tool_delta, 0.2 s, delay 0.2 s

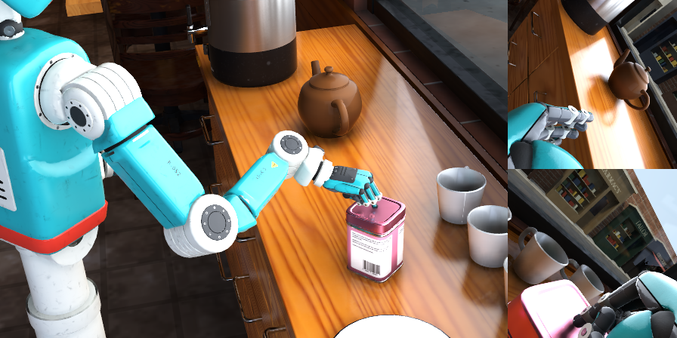R 143 687 1037, 45 89 -2, 85 -43 -31, 0, tips 14 29 53, 11 33 82, 4 29 49, -7 27 44, -15 25 39. L -217 669 1222, 100 -8 -2, -5 -43 -90, 63, tips 10 8 81, 14 -69 82, 3 -70 83, -8 -70 80, -19 -69 68. Camera 808, -3 51 86, 100 7 0

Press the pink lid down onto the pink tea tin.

R501509473500500500500t500500500i500500500m500500500r500500500l500500500 L499500504500500500500
